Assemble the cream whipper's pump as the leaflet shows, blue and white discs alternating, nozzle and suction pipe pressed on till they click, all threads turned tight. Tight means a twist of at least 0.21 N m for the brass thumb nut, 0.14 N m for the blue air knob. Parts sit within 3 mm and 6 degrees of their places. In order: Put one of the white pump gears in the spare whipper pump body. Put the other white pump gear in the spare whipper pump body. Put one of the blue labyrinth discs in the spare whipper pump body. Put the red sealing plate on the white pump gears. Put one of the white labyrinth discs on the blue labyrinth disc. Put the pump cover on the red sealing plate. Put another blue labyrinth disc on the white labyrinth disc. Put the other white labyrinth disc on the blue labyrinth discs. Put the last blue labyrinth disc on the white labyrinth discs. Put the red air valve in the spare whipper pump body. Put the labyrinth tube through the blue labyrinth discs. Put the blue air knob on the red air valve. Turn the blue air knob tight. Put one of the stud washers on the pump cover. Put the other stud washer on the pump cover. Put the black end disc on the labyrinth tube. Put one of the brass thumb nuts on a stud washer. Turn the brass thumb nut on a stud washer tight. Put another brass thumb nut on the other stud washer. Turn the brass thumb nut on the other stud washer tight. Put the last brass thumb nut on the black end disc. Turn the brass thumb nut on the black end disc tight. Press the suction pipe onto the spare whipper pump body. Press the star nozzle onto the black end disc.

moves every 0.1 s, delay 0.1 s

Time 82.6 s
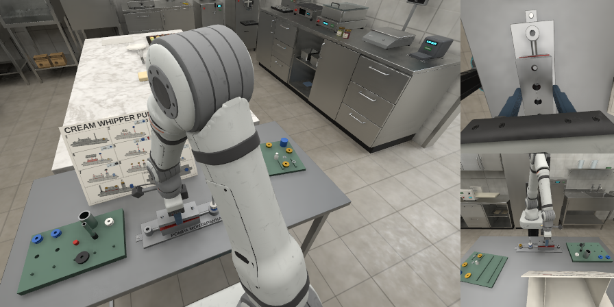C543 R460662350500600500463500593055e496527310

R500499499
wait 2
R500499499
R500500499
hold
R499500500
hold
R499500499
hold
R499500498
hold
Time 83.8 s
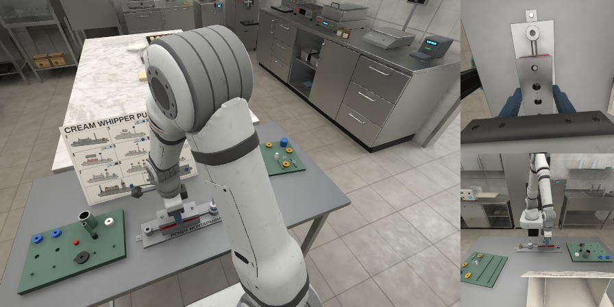C543 R460663350500600501464499593055e496527310

R500500498
hold
R501500499
R500500500
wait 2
R500500499
R500502499
R500504499
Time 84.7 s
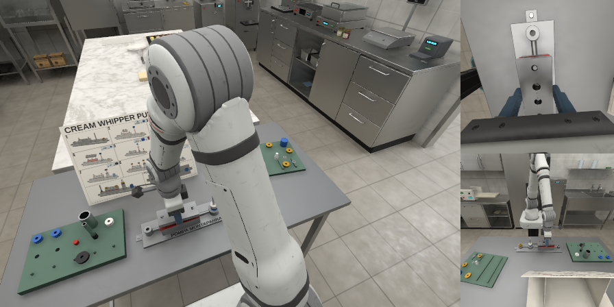C543 R460663350499600501464499593055e496527310

R500506499
R500508499
R499499500500500499500
hold
hold
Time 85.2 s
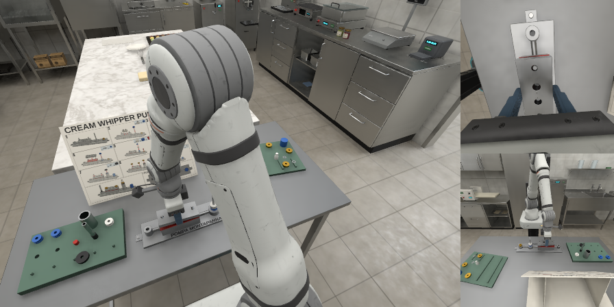C543 R460663350500600501464499593055e496527310

R500499499
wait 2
R499499499
R499500498499500499500
hold
R499500499
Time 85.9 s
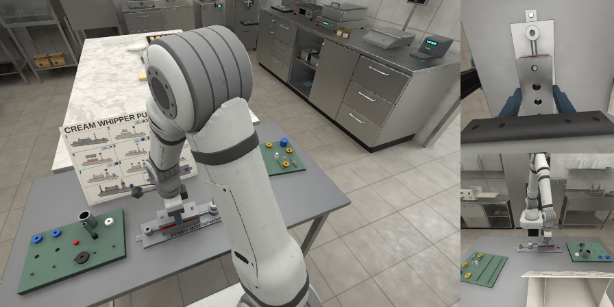C543 R460663350501600500464500593055e495527310

R498499499500499501500
hold
R498499498
hold
R499500497
hold
R500500498
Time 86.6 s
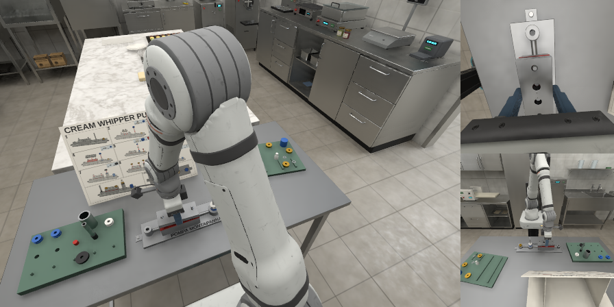C543 R460663350500600501464499593055e495527310

hold
R500500499
R499500499
hold
hold
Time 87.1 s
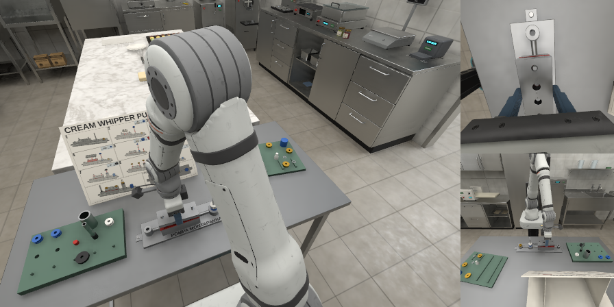C543 R460663350500600500463500593055e495527310

R499500498
R499502498
R499504498
R499505498
R499504498
hold
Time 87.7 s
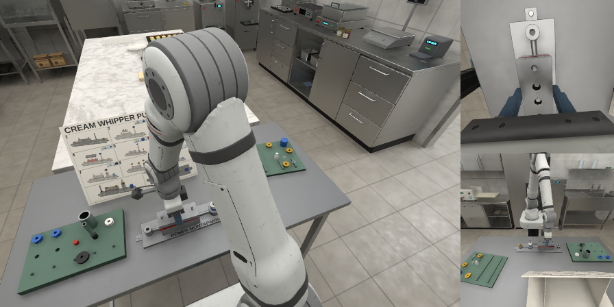C543 R460664350501600501464500593056e494528311

hold
hold
R499503498
R499505498
R499506498
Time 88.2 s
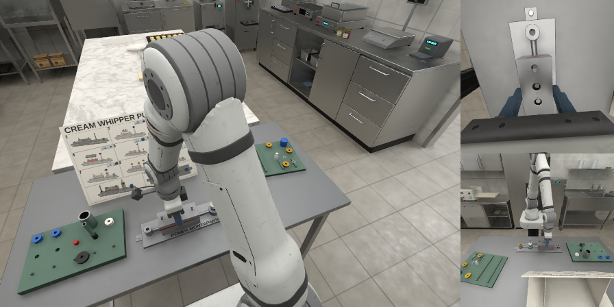C543 R460665350501600501463500593056e494528312

R500505499
R500505499
hold
hold
R500499500500500500500
hold
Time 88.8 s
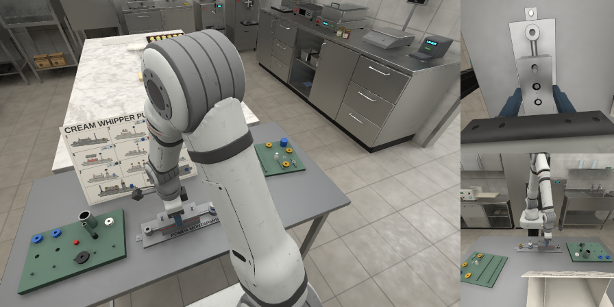C543 R460665350501600500464500593055e494528312

hold
hold
R500500500500500500510
hold
hold
hold
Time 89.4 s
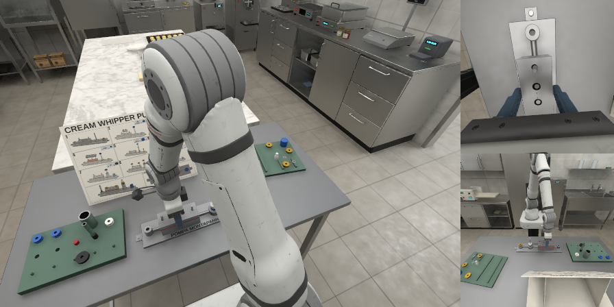C543 R460665350501600500463500593065e494528312

hold
R500500500
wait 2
R500491499
R498481498500499501473
R488471497
R478469496500497500500
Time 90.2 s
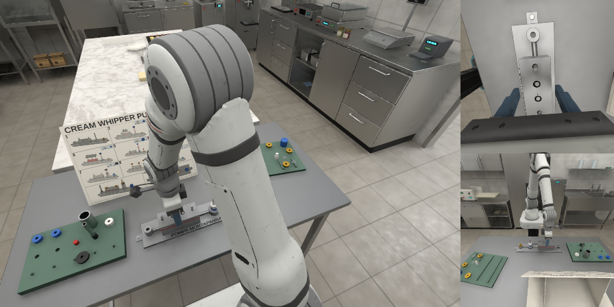C543 R458658349500600501463499593059e497525308

R472476496499491500500
R471487497499484500500
R470494497500481500500
R467495497500481500500
R463496495500481500500
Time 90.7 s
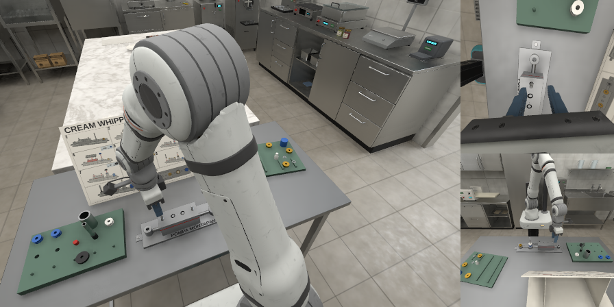C543 R443651348500600500440500580038e493526305

R460498495500480500500
R458498495500480500500
R457498495500481500500
R458498495500481501500
R458498496500481501500
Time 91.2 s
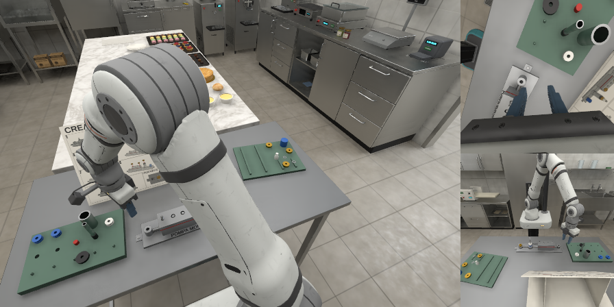C543 R421650345500600500416500554038e481531305

R458498495500481500500
R458499495500481500500
R458499495500481500500
R458498495500481501500
R458498495500481501500
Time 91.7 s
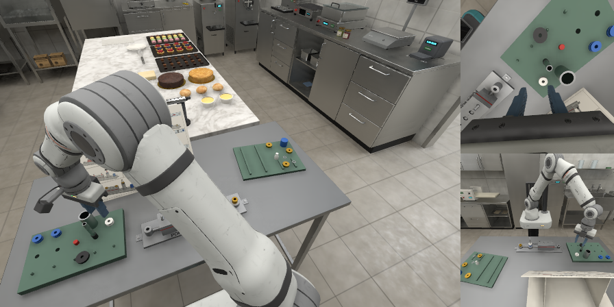C543 R399649342500600500403500522038e469540306

R458498495500481500500
R458498495500481500500
R459499496500481501500
R462501496500480501500
R466504496500480500500
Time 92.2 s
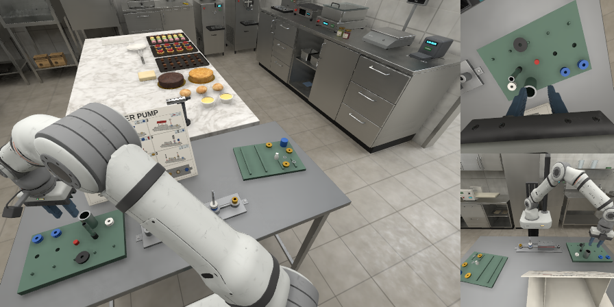C543 R378649340500600500401500487038e456551306

R470507496500481500500
R473511497500483500500
R474522498500489501500
R475534498500495501500
R483534498
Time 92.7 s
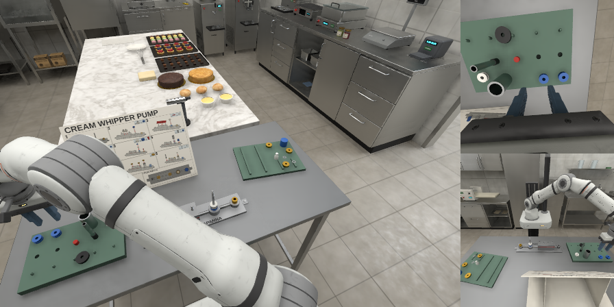C543 R363658338500600500407500464038e445566307

R493525499
R500512500
R501503500500500500500
R500500500
hold
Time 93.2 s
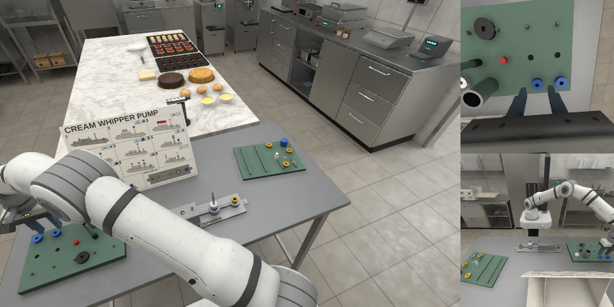C543 R361665338500600500407500464038e443571308

R500501499
R501508499
R501516498
R501519499
R500516499
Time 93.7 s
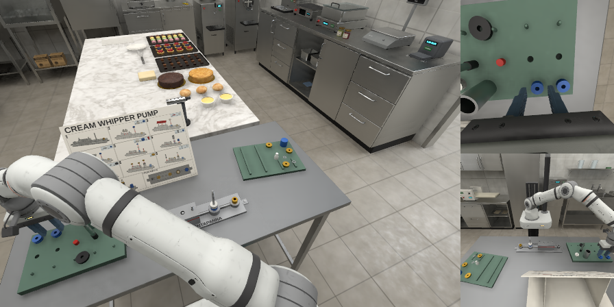C543 R362670337500600500407500464038e442573308

R500509500
hold
hold
R500499500500500500480
hold
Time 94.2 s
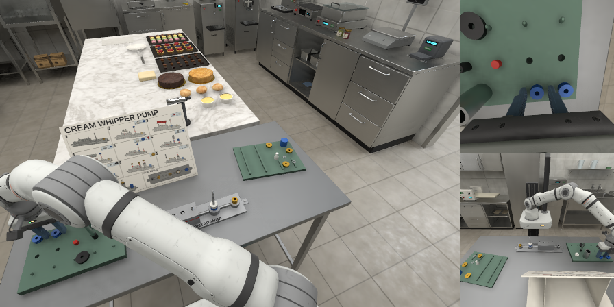C543 R362673337500600500407500464037e441574308

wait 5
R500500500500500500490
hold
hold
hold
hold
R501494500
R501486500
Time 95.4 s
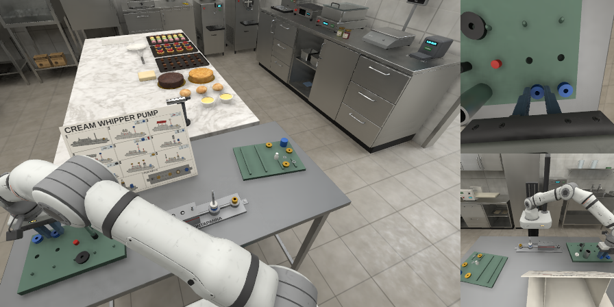C543 R362672337500600500407500464024e441574308

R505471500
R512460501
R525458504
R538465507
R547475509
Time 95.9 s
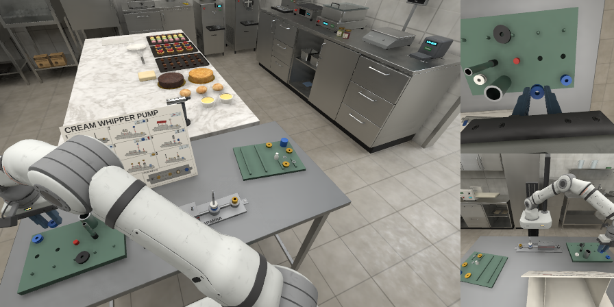C543 R371655339500600500407500464026e451558307

R552484510
R554490510
R555493510
R555494510
R555494510
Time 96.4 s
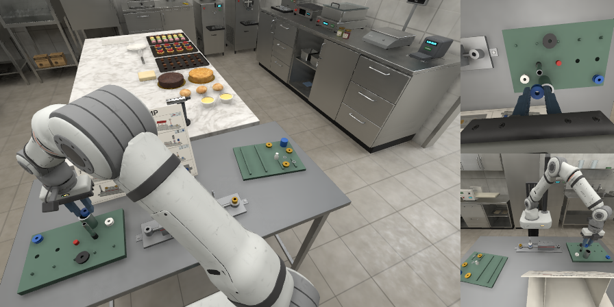C543 R399649345500600500407500464024e469540307

R555494510
R555494510
R555494510
R555493510
R555493510
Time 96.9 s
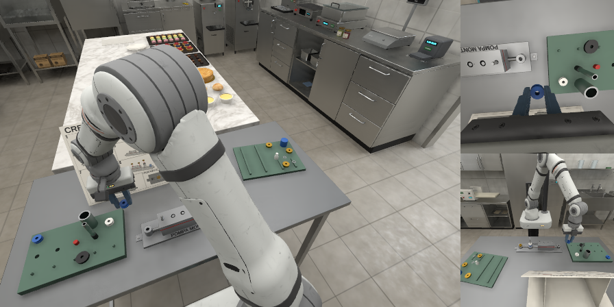C543 R427646350500600500407500464024e486529306

R555494510
R554494510
R554494510
R555494510
R555494510
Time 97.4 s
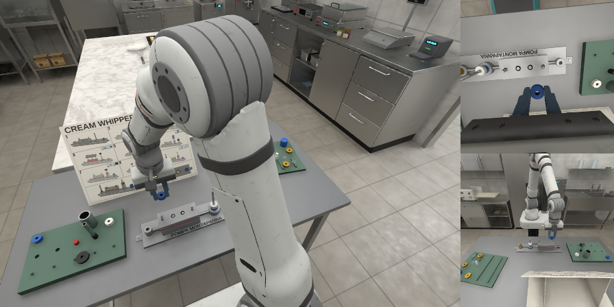C543 R456643355500600500407500464024e503522302

R555494510
R554494511
R553496511
R549498510
R536502507
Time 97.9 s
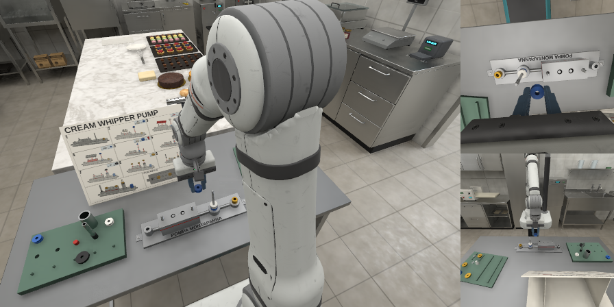C543 R483640360499600500407499464024e515519298

R522506504
R510508503
R503508501
R500505500
hold
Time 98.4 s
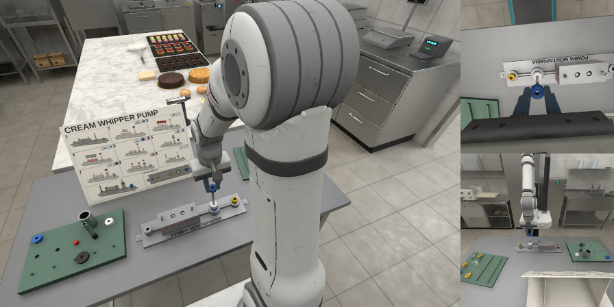C543 R490644362500600500407500464024e516519300

hold
R500500500
R500502501
R500504501
R500505501
R500505500
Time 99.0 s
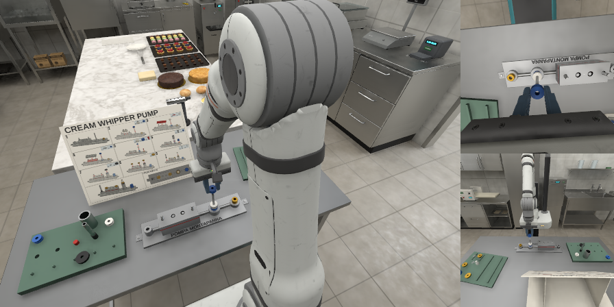C543 R489645362500600500407500464024e515519302

R500506499
R500506500
R500505500
R500505500
R500505500
